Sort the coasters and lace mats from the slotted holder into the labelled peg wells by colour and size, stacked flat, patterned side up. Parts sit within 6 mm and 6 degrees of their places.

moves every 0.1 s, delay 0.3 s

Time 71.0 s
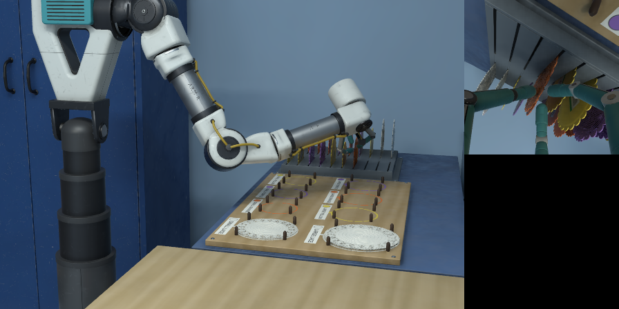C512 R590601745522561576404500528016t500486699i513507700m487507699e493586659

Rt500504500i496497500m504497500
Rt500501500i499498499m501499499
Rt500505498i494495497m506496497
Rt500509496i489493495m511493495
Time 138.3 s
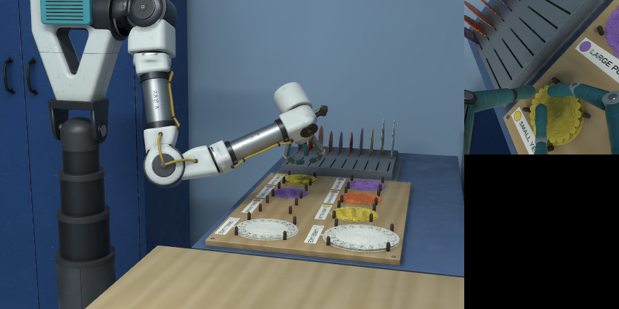C512 R554605724522566572506572431018t500485699i513508699m486507699e457594650

R541485532496485481500e549488511
R543486531496485481500e548485512
R543488530495485481500e547483513
R544489530495484481500e546482515
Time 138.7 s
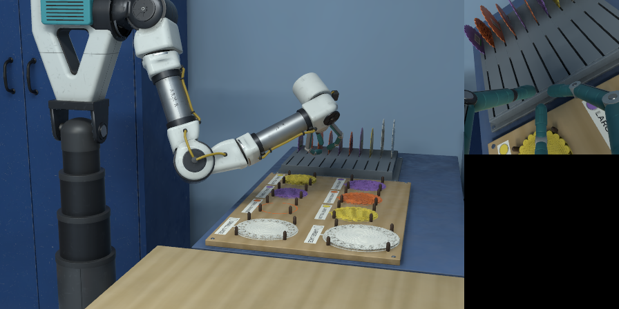C512 R567599736522565573534564432018t500485699i513507699m486507699e474592652

R544490529496484481500e544481516
R545490529496484481500e543479518
R545491528496485480500e541477519
R545492528496485480500e540476521
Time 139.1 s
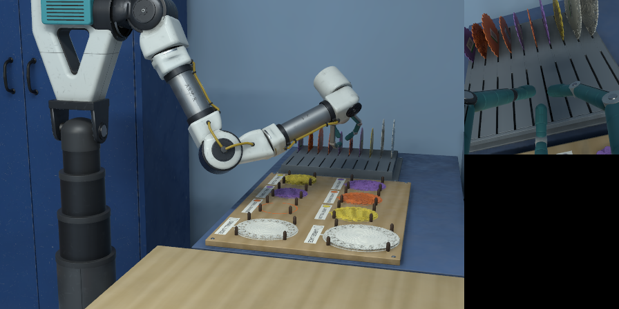C512 R582596747522564573560550437018t500485699i513507699m486507699e490587657

R545494527496485481500e539474524
R546494527496485481500e539472527
R546495527495485481500e538470530
R546496527495485480500
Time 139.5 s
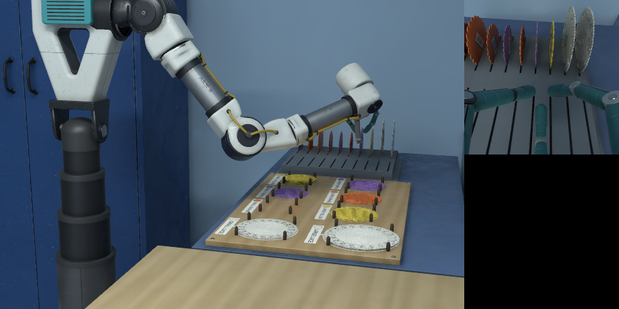C512 R598593757523563575580532449018t500485699i513507699m486507699e505579663

R545498527496486482500
R543500527497489486500
R534502524498493490500
R521504519
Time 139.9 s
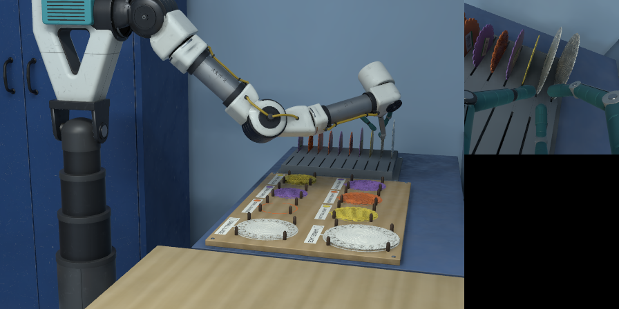C512 R614593766522562576593511464018t500485699i513507699m486507699e517569672

R509505512
R502502506
hold
hold
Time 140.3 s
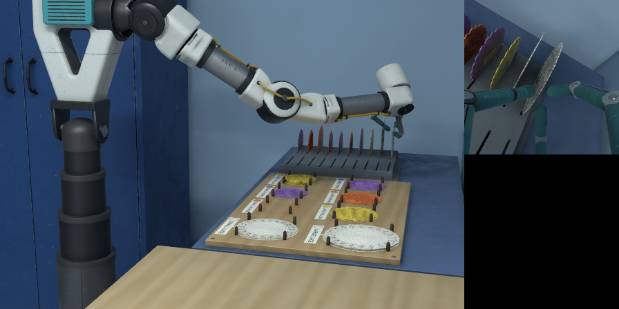C512 R626594775522561576596500472018t500485699i513507699m486507699e526559683

R498498499500500500500
hold
hold
R500502506t500502500i499499500m502499500
R501507511t500504500i497498500m504498500
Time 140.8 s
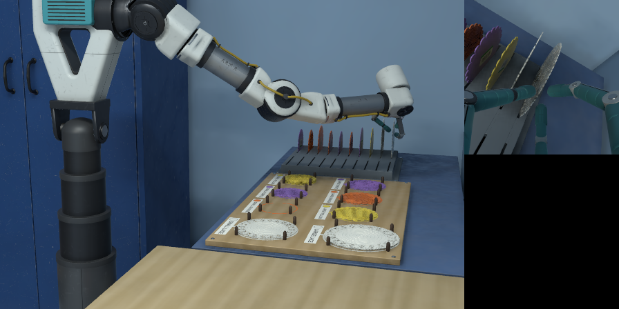C512 R626595776522561576596500472018t500485699i513507699m486507699e527558685

R501508513t500504500
R500506509t500504500i497499500m504498500
Rt500504500i497499500m504498500
R499499501t500504500i497498500m504498500
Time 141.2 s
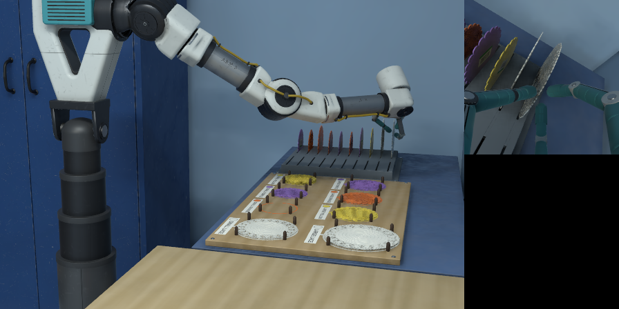C512 R627596777522561576596500472014t500487699i512507699m488506699e527557687

Rt500501500i497498500m504498500
Rt500499500i497498501m499500500
Ri497498500
Ri496497500
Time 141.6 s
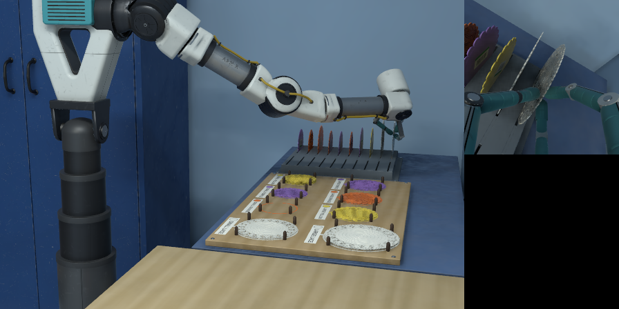C512 R628598780522561576596500472005t500491700i509505699m493505699e528556689

Rt500503499i497498499m503498499
R497497498t500507498i493496497m509495497
R497493496t500511496i489493494m513492495
R496486493i488492494m513493495
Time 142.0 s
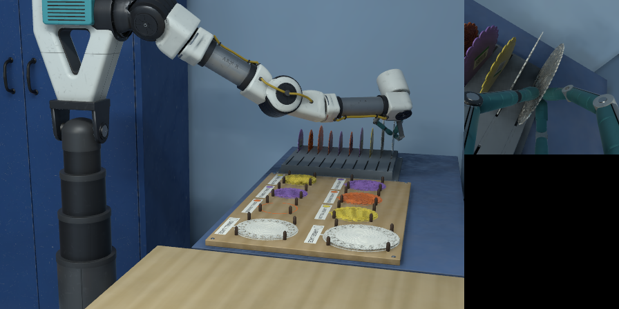C512 R628598780522561576596500472004t500490700i505503700m492505699e528556690

R495472487t500510496e502498492
R493461482m512493495
R493467485
R495480491
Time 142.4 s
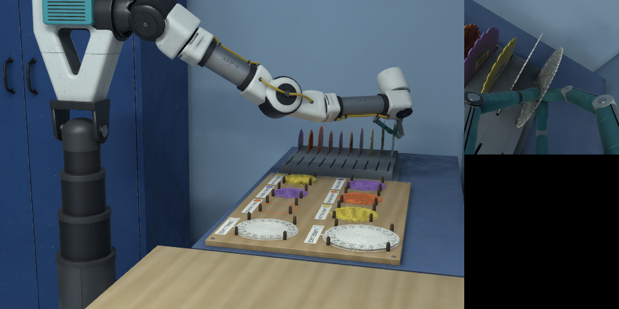C512 R627596779522561576596500472000t500492699i504503699m495503699e528556688

hold
hold
hold
hold
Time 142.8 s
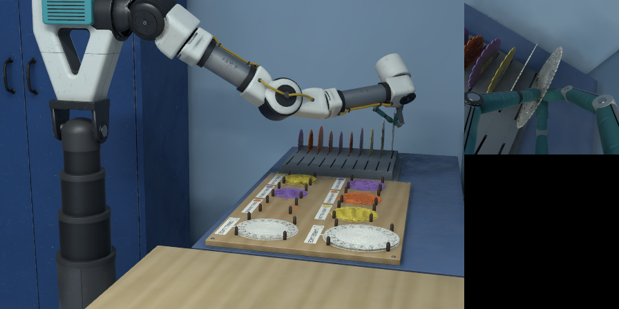C512 R626587775522561576596500472000t500492699i504503699m495503699e528557684

hold
hold
R497497498
hold
hold
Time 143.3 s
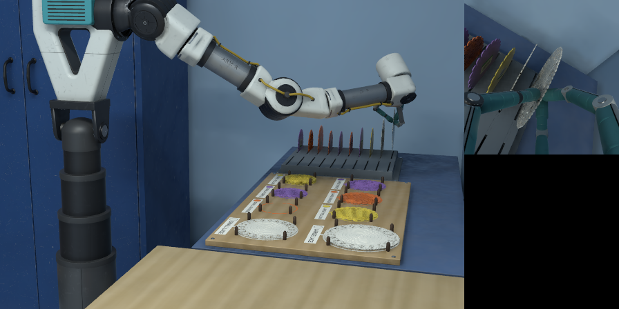C512 R626587775522561576596500472000t500492699i504503699m495503699e528557684

R498498498
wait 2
R494493486t500513495i484490492m516490492
R489488472501501501500t500514495i483489492m517489492
R481483454501503503500i483489491e490513466
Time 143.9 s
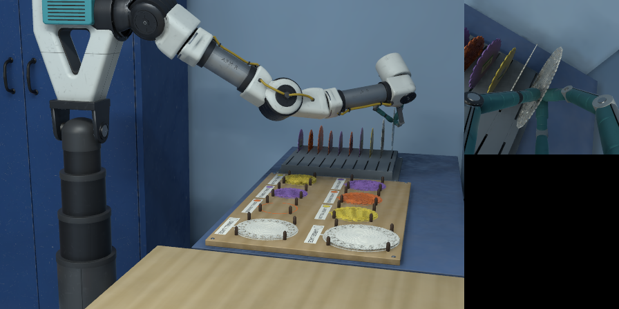C512 R626587774522561576596500472000t500492699i504503699m495503699e528557683

R476482444502505506500e485516460
R471483438502508509500e481518458
R469485436503509511500e479518458
R467487436503510513500e476517460
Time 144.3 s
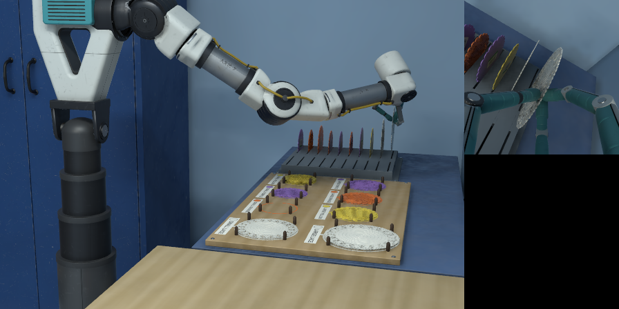C512 R623584767523561576596501471000t500492699i504503699m496503699e526559676

R465489437503510513500e475516463
R464491437503510514500e473515466
R464493437503510513500e472514468
R463495438503511514500e471514470
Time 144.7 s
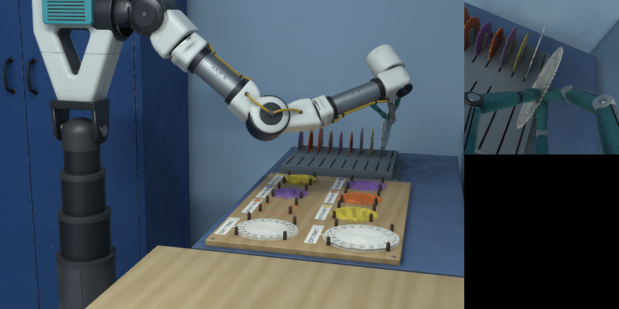C512 R614580746523561575591512461000t500492699i504503699m496503699e518567661

R462496439503511514500e470513471
R461497439503511514500t500514495e469511472
R460498439503510513500e468510474
R460499439503510513500e467509475
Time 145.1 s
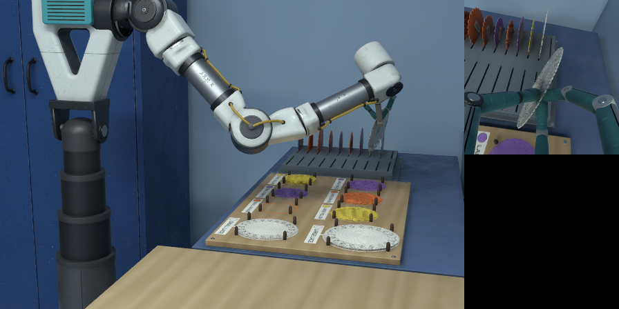C512 R602577725524562575583527451000t500492699i504503699m496503699e507572649

R460500440503510513500e467508476
R459501441503510514500e465502468
R459502441503510514500e462496462
R459503441503510513500e458490456
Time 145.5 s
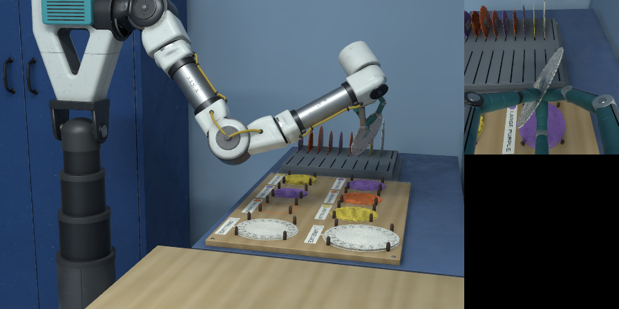C512 R590577704524563574571541442000t500492699i504503699m496503699e495577640

R459503441503511513500e456488457
R458504442503511513500e453484457
R458504443503511513500e453482461
R458505443503510513500
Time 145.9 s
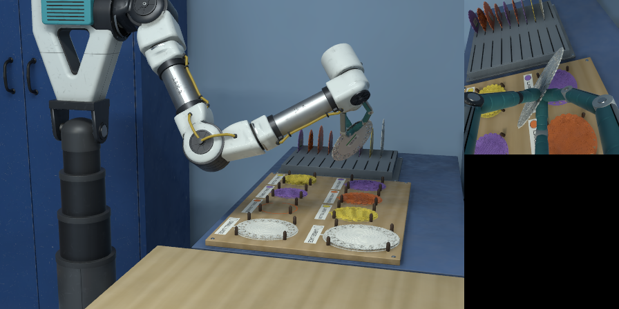C512 R576578683523564573556553436000t500492699i504503699m496503699e482577628

R458505443504510513500
R458507444504510513500
R458508444503511513500e463492487
R458509445503511513500e461485483
